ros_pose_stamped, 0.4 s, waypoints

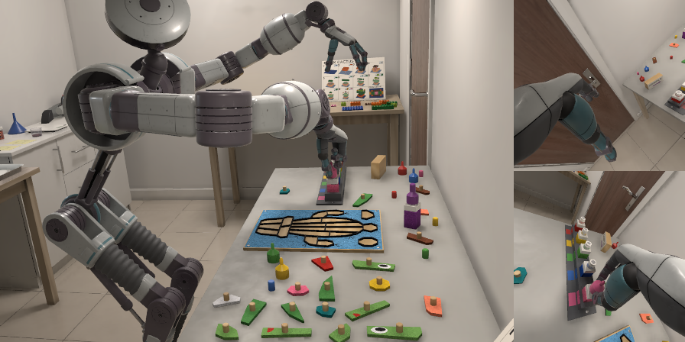R 673 57 99, 0 0 -100, 55 84 0, 9, tips 20 37 153, 24 79 155, 9 54 81. L 698 636 356, 0 0 -100, -96 30 0, 119, tips 22 14 152, 30 -130 154, 6 -130 154. Base. Camera 766 -1417 557, -21 93 -29, 98 20 -8
right_pose: {position: {x: 0.6728, y: 0.0566, z: 0.0992}, orientation: {x: -0.286, y: -0.958, z: 0.001, w: 0.002}}
right_gripper: {position: 0.0094}
right_thumb: {thumb_x: 0.0202, thumb_y: 0.0367, thumb_z: 0.1528}
right_index: {index_x: 0.0240, index_y: 0.0792, index_z: 0.1549}
right_middle: {middle_x: 0.0088, middle_y: 0.0539, middle_z: 0.0805}
left_pose: {position: {x: 0.6981, y: 0.6359, z: 0.3556}, orientation: {x: -0.594, y: 0.805, z: -0.001, w: 0.002}}
left_gripper: {position: 0.1190}
left_thumb: {thumb_x: 0.0215, thumb_y: 0.0136, thumb_z: 0.1519}
left_index: {index_x: 0.0299, index_y: -0.1296, index_z: 0.1536}
left_middle: {middle_x: 0.0058, middle_y: -0.1302, middle_z: 0.1545}
base: {forward: 0.0000, left: 0.0000, turn_left: 0.000}

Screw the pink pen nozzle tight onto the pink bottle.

right_pose: {position: {x: 0.6726, y: 0.0557, z: 0.0977}, orientation: {x: -0.569, y: -0.822, z: 0.000, w: -0.002}}
right_gripper: {position: 0.0000}
right_thumb: {thumb_x: 0.0252, thumb_y: 0.0620, thumb_z: 0.1444}
right_index: {index_x: 0.0277, index_y: 0.0539, index_z: 0.1459}
right_middle: {middle_x: 0.0088, middle_y: 0.0559, middle_z: 0.0789}
left_pose: {position: {x: 0.6984, y: 0.6360, z: 0.3554}, orientation: {x: -0.594, y: 0.805, z: -0.001, w: 0.002}}
base: {forward: 0.0000, left: -0.0001, turn_left: 0.000}
